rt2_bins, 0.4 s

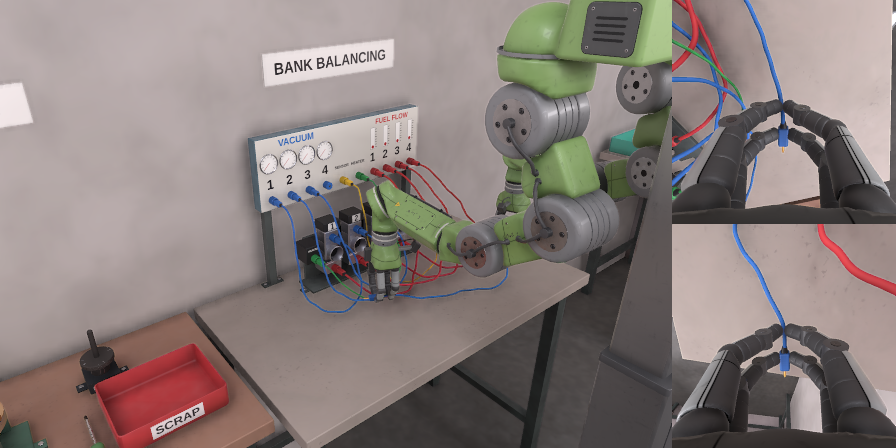R 455 -335 867, 0 -1 -100, 97 23 0, 0, tips 19 -8 147, 18 8 148, -18 12 146, -18 -11 146. L 445 178 876, 1 1 -100, -92 40 0, 0, tips 18 5 147, 18 -9 148, -18 -12 146, -18 11 146. Base. Camera -361 892 1590, 73 -52 -43, -59 -81 -3

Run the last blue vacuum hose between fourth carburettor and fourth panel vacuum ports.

0 126 169 147 128 129 182 255 128 128 128 128 128 128 128 128 128 128 128 128 146 116 159 128 129 81 255 128 128 128 128 128 128 128 128 128 128 128 128 128 128 128
